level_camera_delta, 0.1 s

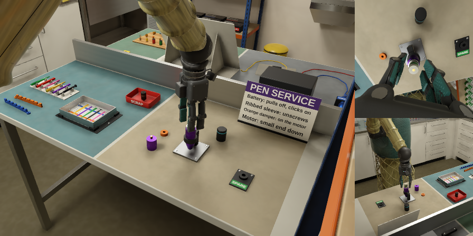R 46 507 735, -1 100 0, 40 0 -92, 44. Base. Camera 632, 0 56 83, 100 -1 0

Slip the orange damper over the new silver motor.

R499494501500500500500 B500500500
